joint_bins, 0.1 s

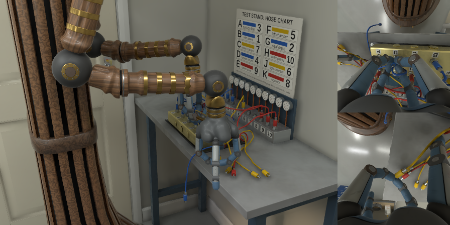R joints 8 -27 6 112 1 -82 21, 331 -336 881, 6 -4 -100, 82 -57 7, 0, tips 0 -8 162, 129 0 171, 0 9 162, -115 0 177. L joints -33 -7 -6 104 6 -91 -5, 384 -64 934, -1 -15 -99, -70 71 -11, 8, tips 0 14 177, 12 1 178, 0 -14 178, -15 0 178. Torso joints 678. Camera -202 -1204 1485, 35 86 -38, 92 -39 -3

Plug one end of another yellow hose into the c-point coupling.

128 127 128 131 128 125 128 0 128 128 128 128 128 128 128 128 128 128 128 128 128 128 128 127 128 129 128 0 128 128 128 128 128 128 128 128 128 128 128 128 128
